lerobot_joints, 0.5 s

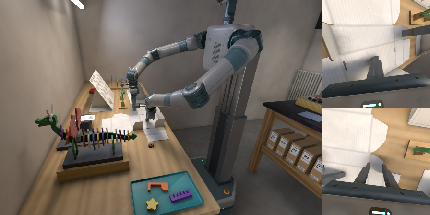R joints 68 38 -96 85 -104 66 -128, 626 -237 930, 1 7 -100, -3 -100 -7, 47. L joints 58 20 -96 84 79 -40 59, 552 -76 896, -1 -57 -82, -2 -82 57, 0. Torso joints 938. Base. Camera 786 983 1478, -28 -87 -40, -96 29 4
{"right_j1.pos": 68.2, "right_j2.pos": 37.8, "right_j3.pos": -96.3, "right_j4.pos": 84.8, "right_j5.pos": -103.9, "right_j6.pos": 65.8, "right_j7.pos": -128.4, "right_grip.pos": 37, "left_j1.pos": 58.3, "left_j2.pos": 20.4, "left_j3.pos": -96.1, "left_j4.pos": 84.2, "left_j5.pos": 78.7, "left_j6.pos": -39.7, "left_j7.pos": 58.5, "left_grip.pos": 0, "t1.pos": 938.3, "forward.pos": 0.0, "left.pos": 0.0, "turn_left.pos": 0.0}

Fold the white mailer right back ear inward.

{"right_j1.pos": 69.5, "right_j2.pos": 35.0, "right_j3.pos": -94.6, "right_j4.pos": 86.6, "right_j5.pos": -102.3, "right_j6.pos": 66.8, "right_j7.pos": -125.0, "right_grip.pos": 35, "left_j1.pos": 57.9, "left_j2.pos": 19.7, "left_j3.pos": -96.3, "left_j4.pos": 82.8, "left_j5.pos": 78.9, "left_j6.pos": -39.8, "left_j7.pos": 57.9, "left_grip.pos": 0, "t1.pos": 937.2, "forward.pos": 0.0, "left.pos": 0.0, "turn_left.pos": 0.0}
